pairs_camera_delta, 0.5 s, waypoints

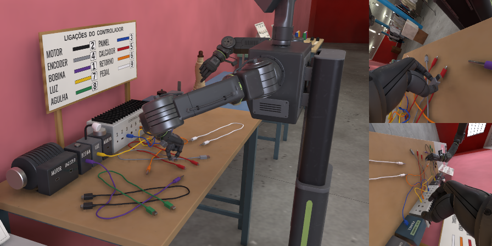R 88 -204 1839, -56 70 43, -30 31 -90, 18, tips 12 18 105, 13 60 105, 6 37 62, -9 34 55, -18 33 49. L -42 128 1476, -13 83 54, -86 18 -48, 4, tips 13 -26 104, 13 -48 105, 6 -38 53, -9 -36 47, -18 -36 43. Base. Camera 652, 2 -94 -33

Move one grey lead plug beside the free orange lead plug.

R: position x=+0 y=+0 z=+0 thumb thumb_x=+0 thumb_y=+0 thumb_z=+0 index index_x=+0 index_y=+0 index_z=+0 middle middle_x=+0 middle_y=+0 middle_z=+0 little little_x=+0 little_y=+0 little_z=+0 | L: position x=-27 y=+40 z=-24 rotation rx=-0.2 ry=+16.3 rz=+5.4 grip=-4 thumb thumb_x=+1 thumb_y=-21 thumb_z=-8 index index_x=+5 index_y=+21 index_z=-10 middle middle_x=+0 middle_y=+0 middle_z=+0 ring ring_x=+0 ring_y=+1 ring_z=+0 little little_x=+0 little_y=+0 little_z=+0 | base forward=+0 left=+0 turn_left=+0.0
